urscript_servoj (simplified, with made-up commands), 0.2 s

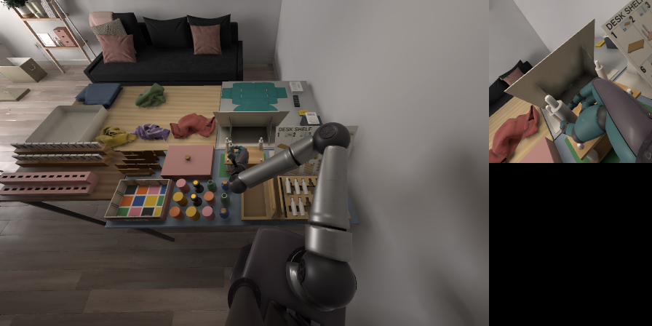R joints -11 75 56 115 22 -85 24, 438 424 214, 43 81 -40, 88 -48 -3, 9, tips 15 29 124, 15 63 125, 7 44 65, -10 41 58, -21 40 53. Torso joints 793. Camera 7 182 865, 49 20 -85, 38 -92 0
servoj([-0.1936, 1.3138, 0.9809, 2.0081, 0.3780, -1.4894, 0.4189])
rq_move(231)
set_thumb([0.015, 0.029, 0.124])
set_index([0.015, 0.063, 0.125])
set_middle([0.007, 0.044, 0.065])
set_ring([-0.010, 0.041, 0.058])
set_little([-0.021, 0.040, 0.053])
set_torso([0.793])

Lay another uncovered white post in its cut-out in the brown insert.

servoj([-0.0163, 1.1778, 1.0785, 2.0772, 0.6458, -1.3352, 0.2560])
rq_move(255)
set_thumb([0.016, 0.042, 0.120])
set_index([0.017, 0.049, 0.121])
set_middle([0.007, 0.045, 0.063])
set_ring([-0.011, 0.042, 0.056])
set_little([-0.021, 0.041, 0.051])
set_torso([0.795])
